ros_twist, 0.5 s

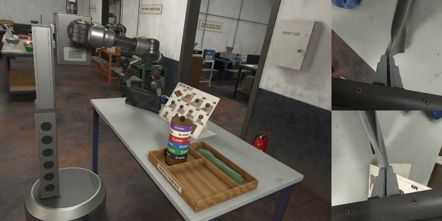R 654 -46 169, 31 18 -93, 81 47 36, 3. L 501 216 168, 31 18 -93, -81 -47 -36, 3. Base. Camera -119 -1567 654, 46 82 -34, 89 -45 12

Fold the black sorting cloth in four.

right_twist: {linear: {x: -0.063, y: -0.037, z: -0.075}, angular: {x: 0.06, y: -0.10, z: 0.00}}
right_gripper: {position: 0.003}
left_twist: {linear: {x: -0.062, y: -0.036, z: -0.075}, angular: {x: 0.06, y: -0.11, z: 0.00}}
left_gripper: {position: 0.004}
cmd_vel: {linear: {x: 0.000, y: 0.000}, angular: {z: 0.000}}
